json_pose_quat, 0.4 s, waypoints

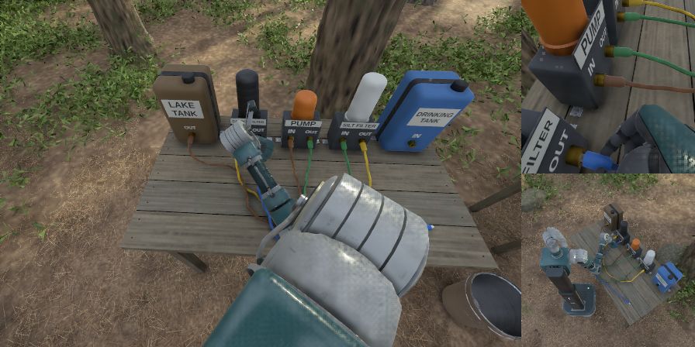R 417 -474 871, 57 -37 -73, -79 -50 -36, 4, tips 14 32 123, 16 59 125, 7 45 63, -10 43 56, -22 42 51. Base. Head -53 56. Camera 91 -57 1461, 34 -45 -83, -80 -60 0
{"arm": {"position": [0.417, -0.474, 0.871], "rotation": [0.002, 0.785, -0.501, 0.364], "gripper": 0.004, "thumb": [0.014, 0.032, 0.123], "index": [0.016, 0.059, 0.125], "middle": [0.007, 0.045, 0.063], "ring": [-0.010, 0.043, 0.056], "little": [-0.022, 0.042, 0.051]}, "base": [0.000, 0.000, 0.000], "head": [-0.924, 0.976]}

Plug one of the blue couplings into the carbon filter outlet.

{"arm": {"position": [0.431, -0.489, 0.875], "rotation": [0.008, 0.782, -0.503, 0.368], "gripper": 0.000, "thumb": [0.019, 0.064, 0.109], "index": [0.023, 0.024, 0.106], "ring": [-0.010, 0.043, 0.055], "little": [-0.021, 0.041, 0.051]}}
